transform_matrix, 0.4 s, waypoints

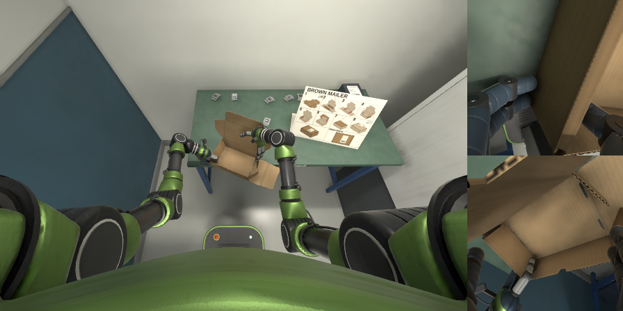R 547 -85 163, 11 30 -95, -79 -56 -27, 126, tips 0 -75 145, 12 74 147, -12 74 147. L 528 123 25, -1 -38 -93, -17 -91 37, 25, tips 0 22 145, 12 -17 146, -12 -22 147. Base. Head 0 62. Camera 98 0 912, 47 0 -88, 0 -100 0
right matrix: 0.609 -0.786 0.111 0.547 -0.775 -0.558 0.298 -0.085 -0.172 -0.268 -0.948 0.163; gripper: 0.126; thumb: 0.000 -0.075 0.145; index: 0.012 0.074 0.147; middle: -0.012 0.074 0.147
left matrix: 0.986 -0.166 -0.013 0.528 -0.159 -0.912 -0.377 0.123 0.051 0.374 -0.926 0.025; gripper: 0.025; thumb: 0.000 0.022 0.145; index: 0.012 -0.017 0.146; middle: -0.012 -0.022 0.147
base: 0.000 0.000 0.000
head: 0.001 1.082

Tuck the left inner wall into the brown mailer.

right matrix: 0.412 -0.908 0.076 0.527 -0.806 -0.324 0.495 -0.103 -0.425 -0.266 -0.866 0.156; thumb: 0.000 -0.075 0.146
left matrix: 0.986 -0.165 -0.012 0.528 -0.158 -0.912 -0.378 0.123 0.052 0.375 -0.926 0.025; index: 0.012 -0.019 0.146; middle: -0.012 -0.020 0.146
